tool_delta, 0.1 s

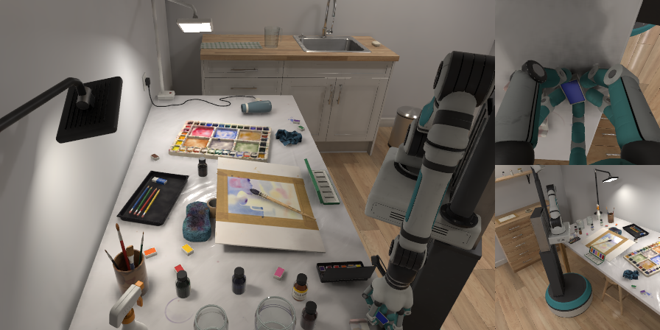R 399 874 592, 0 100 0, 73 0 -69, 31, tips 0 -26 146, 18 -6 143, 12 15 143, -14 22 146, -23 -8 145. Base. Camera 891, 2 55 84, 100 -3 0

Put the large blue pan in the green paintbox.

R500500492500500500485t500505498i500500500m500500500r500492497l503501498 B500500500
